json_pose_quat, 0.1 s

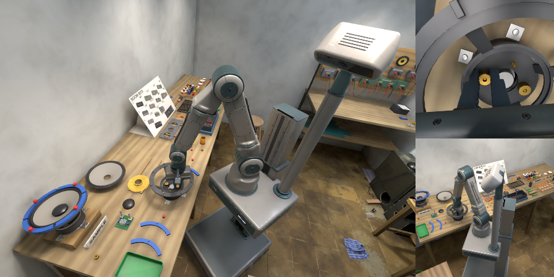R 327 -167 65, 1 0 -100, 90 -44 1, 14. Base. Camera 630 359 848, -52 -59 -62, -80 59 10
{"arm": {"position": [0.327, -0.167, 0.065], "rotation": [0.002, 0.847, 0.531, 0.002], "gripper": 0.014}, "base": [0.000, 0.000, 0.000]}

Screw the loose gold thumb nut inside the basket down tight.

{"arm": {"position": [0.325, -0.167, 0.065], "rotation": [0.003, 0.958, 0.285, 0.001], "gripper": 0.000}}
